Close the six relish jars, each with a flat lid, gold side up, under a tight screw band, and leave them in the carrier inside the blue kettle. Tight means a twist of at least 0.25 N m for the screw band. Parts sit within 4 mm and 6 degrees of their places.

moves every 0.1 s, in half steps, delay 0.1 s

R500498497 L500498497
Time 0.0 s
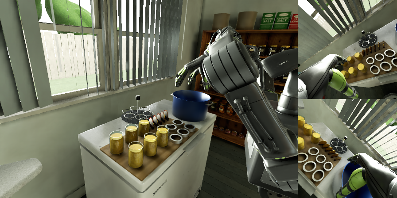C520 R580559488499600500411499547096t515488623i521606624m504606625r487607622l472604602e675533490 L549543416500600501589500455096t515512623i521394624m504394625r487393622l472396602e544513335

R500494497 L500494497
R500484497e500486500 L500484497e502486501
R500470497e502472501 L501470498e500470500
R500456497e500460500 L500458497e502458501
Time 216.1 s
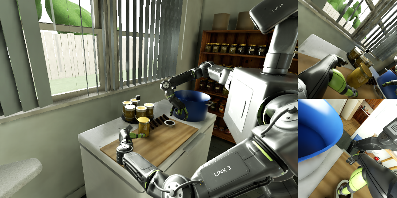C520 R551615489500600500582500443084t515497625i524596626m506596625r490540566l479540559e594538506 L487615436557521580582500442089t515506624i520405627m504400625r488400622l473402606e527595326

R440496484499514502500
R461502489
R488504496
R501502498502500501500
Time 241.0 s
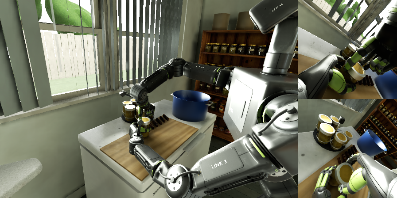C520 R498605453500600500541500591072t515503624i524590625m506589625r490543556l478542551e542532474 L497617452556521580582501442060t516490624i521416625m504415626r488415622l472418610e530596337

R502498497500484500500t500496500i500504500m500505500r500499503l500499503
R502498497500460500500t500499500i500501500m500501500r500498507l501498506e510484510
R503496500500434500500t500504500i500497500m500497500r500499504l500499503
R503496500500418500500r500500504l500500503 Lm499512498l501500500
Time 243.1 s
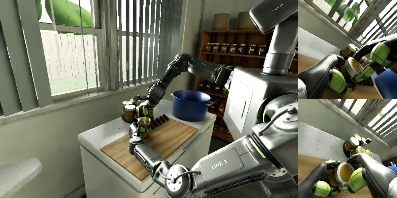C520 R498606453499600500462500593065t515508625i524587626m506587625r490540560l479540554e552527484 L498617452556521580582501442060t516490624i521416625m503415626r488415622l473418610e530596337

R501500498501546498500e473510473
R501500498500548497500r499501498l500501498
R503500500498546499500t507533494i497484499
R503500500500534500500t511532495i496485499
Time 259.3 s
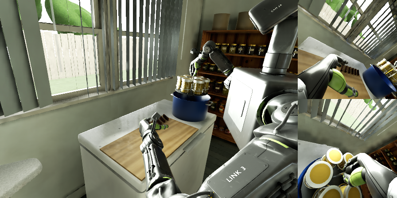C520 R585553537500600499472501596000t516540622i524555624m503548622r490543556l478542551e647554495 L513593421557521580581501442090t515506624i521403627m504400625r488400621l473404606e519577293

hold
R503474492
hold
hold
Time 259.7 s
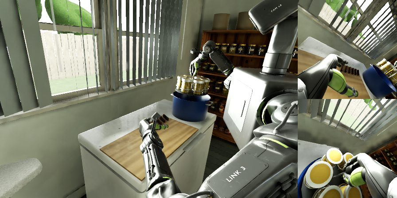C520 R585553536500600499472501596000t516540622i524555624m503548622r490543556l478542551e647554495 L513593421557521580581501442090t515506624i521403627m504400625r488400621l473404606e519577293

hold
R503480492503494500500
R501482491503488500500e510490497
R503490490502484501500e520488490
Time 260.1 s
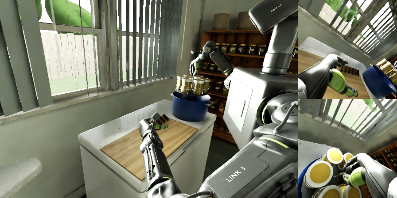C520 R585554536501600500468500595000t516540622i524555624m503548622r490543556l478542551e648554494 L513593421557521580581501442090t515506624i521403627m504400625r488400621l473404606e519577293

R505496489502482501500e522490486
R504506491502488501500e527492483
R503520492502494501500e522498484
R501538496e521510481
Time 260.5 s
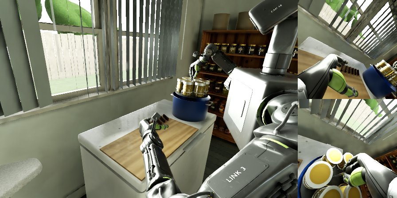C520 R586559535501600500459500591000t516540622i524555624m503548622r490543556l478542551e653553491 L513593421557521580581501442090t515506624i521403627m504400625r488400621l473404606e519577293

R501552496e521516478
R501566496e523518475
R501572496504500501500e527524470
R500570493e522520474
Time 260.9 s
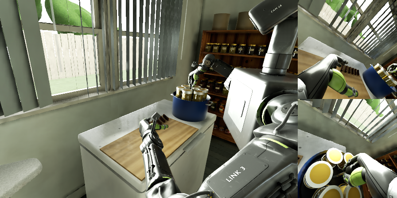C520 R586576535501600500459500591000t516540622i524555624m503548622r490543556l478542551e659557485 L513593421557521580581501442090t515506624i521403627m504400625r488400621l473404606e519577293

R499560492e514516481
R499542494e509514487
R499522494
R499504494
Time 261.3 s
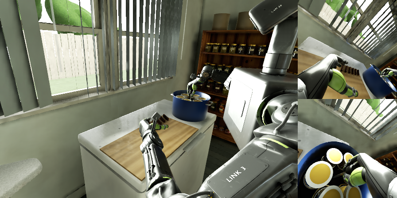C520 R586594535501600501459499591000t516540622i524555624m503548622r490543556l478542551e663561479 L513593421557521580581501442090t515506624i521403627m504400625r488400621l473404606e519577293

R499494494
hold
hold
hold
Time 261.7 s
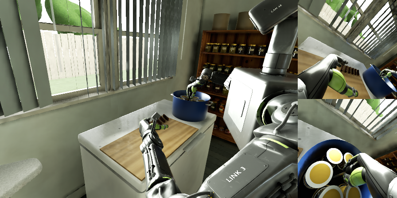C520 R585596535501600501459499591000t516540622i524555624m503548622r490543556l478542551e664562479 L513593421557521580581501442090t515506624i521403627m504400625r488400621l473404606e519577293

hold
R501476496
hold
hold
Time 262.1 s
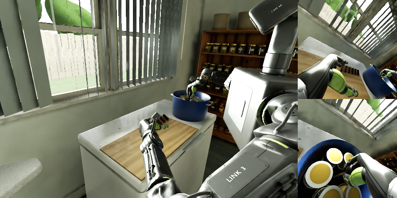C520 R585596535501600501459499591000t516540622i524555624m503548622r490543556l478542551e664562479 L513593421557521580581501442090t515506624i521403627m504400625r488400621l473404606e519577293

hold
R502476497503500500500
R503480500
R503486500503502500500
R503490500503502500500
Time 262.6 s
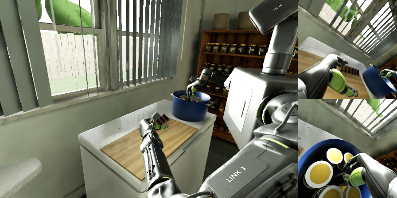C520 R586597535502600502459499591000t516540622i524555624m503548622r490543556l478542551e664562479 L513593421557521580581501442090t515506624i521403627m504400625r488400621l473404606e519577293

R501492498
R500492497
R501490496
R501486496
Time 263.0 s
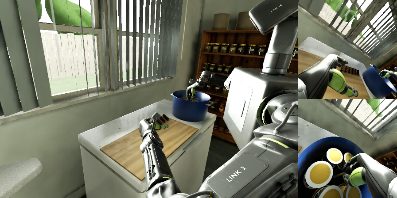C520 R585600535502600502459499591000t516540622i524555624m503548622r490543556l478542551e664562478 L513593421557521580581501442090t515506624i521403627m504400625r488400621l473404606e519577293

R502486497
R502502497t502521491i497489496m502493496
Rt501507498i499496499m501498499
Rt500498500i500501500m499501500
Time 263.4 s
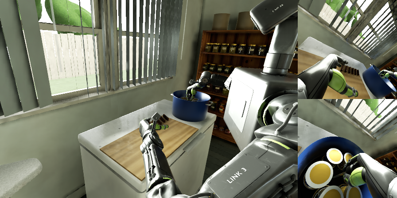C520 R585601535501600504459497591000t516541622i525555624m503548622r490543556l478542551e664562478 L513593420557520580581501442090t515506624i521403627m504400625r488400621l473404606e519577293

R502502497t500496500i500502499m499502500
Rt500495500i500504500m499504500
Rt500481501i500518500m498519501r500500503l500499504
Rt499480502i500519501m500523502r500499504l500499503
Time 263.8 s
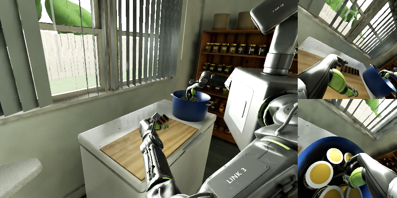C520 R585601535502600503459498591011t516533623i525562624m502555623r490543557l478541551e664562479 L513593420557520580581501442090t515506624i521403627m504400625r488400621l473404606e519577294

Ri499515501m503521502r500498507l501498506
Rm503512502l500499503
Rm503505501r500500503l500500503
Rm502502500r500500502l500500502
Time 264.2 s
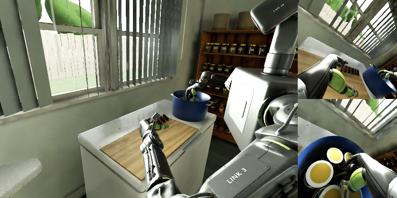C520 R586601535502600503459498591045t515517624i524577625m504576625r490541563l478540557e664562478 L513593420557520580581501442090t515506624i521403627m504400625r488400621l473404606e519577294

Rm502501500r500500502
Rr500499503
Rr500500502l501500501
Rr500499501
hold
Rl500499501
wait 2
R500498500
R499500502
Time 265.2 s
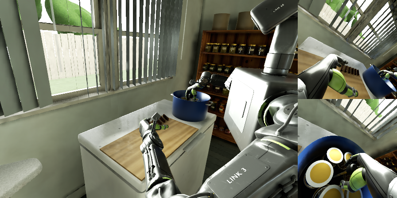C520 R586601535502600503459498591046t515517624i524577625m506577625r490540566l479539560e664562479 L513593420557520580581501442090t515506624i521403627m504400625r488400621l473404606e519577294

hold
hold
hold
R501486496t500499500i500501500m500501500
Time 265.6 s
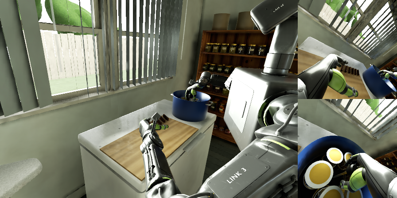C520 R585602536502600503459498591046t515517624i524577625m506577625r490540566l479539560e663562479 L513593420557520580581501442090t515506624i521403627m504400625r488400621l473404606e519577294

R501472496t500498500i500502500m500502500e499500502
R501456498e495498506
R500442500e492494511
R500428497
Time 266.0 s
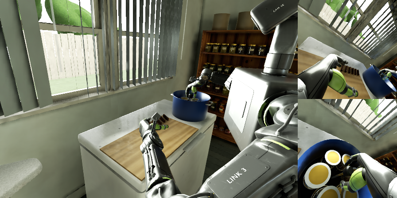C520 R586593536502600503459498591049t515515624i524579625m506579625r490540566l479539560e663561480 L513593420557520580581501442090t515506624i521403627m504400625r488400621l473404606e519577294

R499418494
R495414486
R489418475e476484527
R475434452e476490527
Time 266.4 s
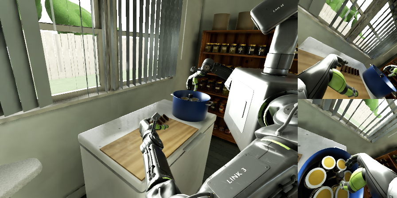C520 R585578534502600503459498591049t515515624i524579625m506579625r490540566l479539560e661557483 L513593420557520580581501442090t515506624i521403627m504400625r488400621l473404606e519577294

R464450430e473486527
R458462418e468482531
R459464421e467472533
R468474435e474466526
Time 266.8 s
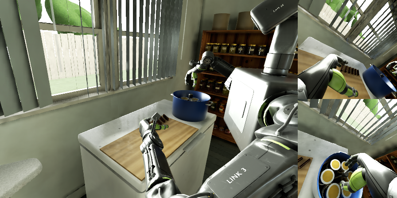C520 R576566517502600503459498591049t515515624i524579625m506579625r490540566l479539560e653553491 L513593420557520580581501442090t515506624i521403627m504400625r488400621l473404606e519577294

R478482455e483468517
R490490476e493476507
Re496492502
hold
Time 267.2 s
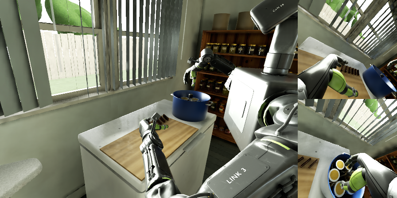C520 R573564511502600503459498591049t515515624i524579625m506579625r490540566l479539560e651548493 L513593420557520580581501442090t515506624i521403627m504400625r488400621l473404606e519577294

hold
R500496497
hold
hold
hold
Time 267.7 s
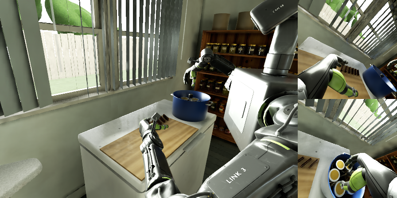C520 R572564511502600503459498591049t515515624i524579625m506579625r490540566l479539560e651548493 L513593420557520580581501442090t515506624i521403627m504400625r488400621l473404606e519577294

hold
hold
hold
hold
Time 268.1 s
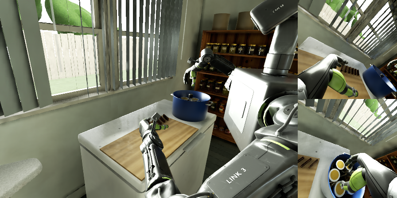C520 R572564511502600503459498591049t515515624i524579625m506579625r490540566l479539560e651549493 L513593420557520580581501442090t515506624i521403627m504400625r488400621l473404606e519577294

hold
hold
hold
hold
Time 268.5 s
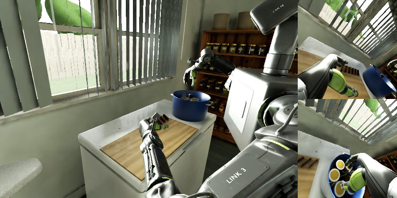C520 R572564511502600503459498591049t515515624i524579625m506579625r490540566l479539560e651549493 L513593420557520580581501442090t515506624i521403627m504400625r488400621l473404606e519577294

done
